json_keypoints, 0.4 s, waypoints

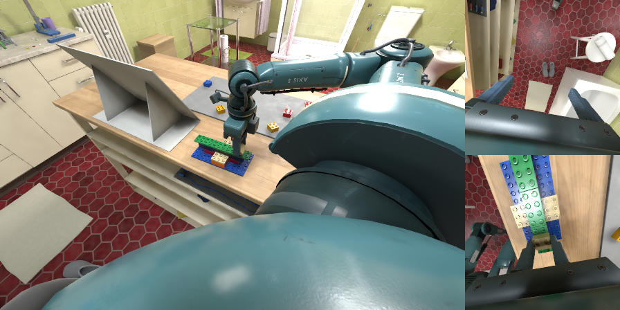R 310 -344 74, 0 0 -100, 29 -96 0, 31. L 611 238 317, 0 0 -100, -25 97 0, 110. Base. Head -48 49. Camera 81 -58 462, 44 -48 -76, -74 -67 0
{"right": {"points": [310.0, -344.3, 194.3, 302.8, -319.7, 74.3, 317.3, -368.5, 74.3]}, "left": {"points": [610.2, 238.4, 437.4, 594.0, 301.3, 317.4, 627.2, 175.6, 317.4]}, "base": [0.0, 0.0, 0.000], "head": [-0.838, 0.862]}

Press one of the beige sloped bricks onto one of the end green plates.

{"right": {"points": [308.2, -343.8, 191.0, 305.4, -333.9, 71.0, 311.0, -353.5, 71.0]}, "left": {"points": [610.2, 238.4, 437.3, 594.1, 301.4, 317.3, 627.2, 175.7, 317.3]}, "base": [0.7, 0.1, 0.000]}
